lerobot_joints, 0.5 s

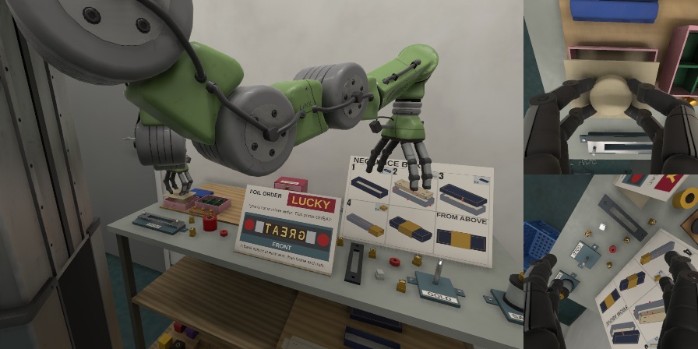R joints -23 52 39 18 125 141 58, 635 36 280, 0 0 -100, 0 100 0, 126, tips 18 -74 147, 18 74 147, -18 74 147, -18 -74 147. L joints 90 -9 67 43 46 -128 96, 84 640 75, 1 -1 -100, 77 -64 1, 37, tips 19 27 146, 18 -26 146, -18 -25 146, -18 25 146. Torso joints 739. Base. Camera 142 -448 456, 27 92 -28, 96 -28 1
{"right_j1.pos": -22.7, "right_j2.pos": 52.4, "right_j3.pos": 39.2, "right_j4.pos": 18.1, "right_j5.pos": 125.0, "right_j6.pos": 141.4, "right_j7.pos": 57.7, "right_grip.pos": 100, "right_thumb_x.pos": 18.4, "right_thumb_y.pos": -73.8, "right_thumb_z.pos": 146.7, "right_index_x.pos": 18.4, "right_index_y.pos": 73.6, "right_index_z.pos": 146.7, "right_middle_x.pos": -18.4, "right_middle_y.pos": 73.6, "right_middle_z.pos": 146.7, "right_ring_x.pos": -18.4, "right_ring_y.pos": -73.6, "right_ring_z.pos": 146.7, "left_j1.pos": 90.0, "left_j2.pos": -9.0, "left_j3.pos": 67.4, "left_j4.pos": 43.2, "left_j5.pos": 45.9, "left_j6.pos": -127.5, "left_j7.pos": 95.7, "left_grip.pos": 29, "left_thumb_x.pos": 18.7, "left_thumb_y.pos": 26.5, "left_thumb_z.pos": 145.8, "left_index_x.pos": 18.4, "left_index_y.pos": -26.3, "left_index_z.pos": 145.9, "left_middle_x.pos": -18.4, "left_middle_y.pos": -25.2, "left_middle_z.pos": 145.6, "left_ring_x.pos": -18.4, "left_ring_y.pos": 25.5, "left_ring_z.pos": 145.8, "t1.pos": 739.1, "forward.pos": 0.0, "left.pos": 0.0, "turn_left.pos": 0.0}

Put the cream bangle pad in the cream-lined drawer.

{"right_j1.pos": -22.7, "right_j2.pos": 52.4, "right_j3.pos": 39.2, "right_j4.pos": 18.0, "right_j5.pos": 125.0, "right_j6.pos": 141.4, "right_j7.pos": 57.7, "right_grip.pos": 100, "right_thumb_x.pos": 18.4, "right_thumb_y.pos": -73.8, "right_thumb_z.pos": 146.7, "right_index_x.pos": 18.4, "right_index_y.pos": 73.6, "right_index_z.pos": 146.7, "right_middle_x.pos": -18.4, "right_middle_y.pos": 73.6, "right_middle_z.pos": 146.7, "right_ring_x.pos": -18.4, "right_ring_y.pos": -73.6, "right_ring_z.pos": 146.7, "left_j1.pos": 90.8, "left_j2.pos": -8.7, "left_j3.pos": 66.7, "left_j4.pos": 43.4, "left_j5.pos": 45.1, "left_j6.pos": -126.8, "left_j7.pos": 94.3, "left_grip.pos": 18, "left_thumb_x.pos": 18.7, "left_thumb_y.pos": 22.5, "left_thumb_z.pos": 144.8, "left_index_x.pos": 18.4, "left_index_y.pos": -20.3, "left_index_z.pos": 143.8, "left_middle_x.pos": -18.4, "left_middle_y.pos": -21.2, "left_middle_z.pos": 144.6, "left_ring_x.pos": -18.4, "left_ring_y.pos": 21.5, "left_ring_z.pos": 144.8, "t1.pos": 739.1, "forward.pos": 0.0, "left.pos": 0.0, "turn_left.pos": 0.0}
